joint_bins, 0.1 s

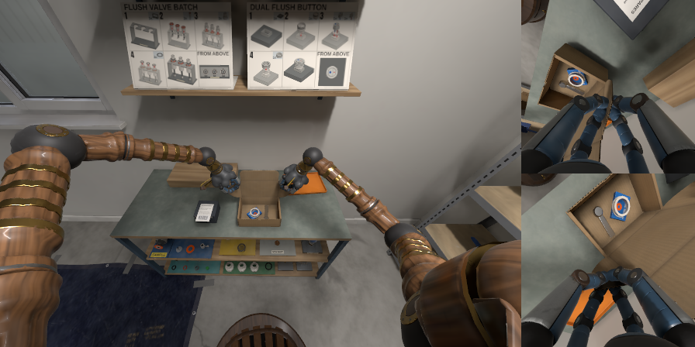R joints 56 50 -78 102 55 -86 36, 731 -232 195, 26 24 -94, 97 -3 26, 0, tips 0 -10 178, 12 -2 178, 0 10 178, -13 2 179. L joints 28 98 -124 90 99 -36 -48, 771 60 195, 19 -30 -94, 30 92 -24, 9, tips 0 16 179, 11 1 178, 3 -13 178, -8 2 178. Torso joints 448. Base. Camera 120 -11 916, 71 -9 -70, -13 -99 0

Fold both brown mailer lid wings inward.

128 125 127 132 120 125 143 0 128 128 128 128 128 128 128 128 128 128 128 128 126 131 124 133 117 132 154 0 128 128 128 128 128 128 128 127 128 128 128 128 128 128 128 128
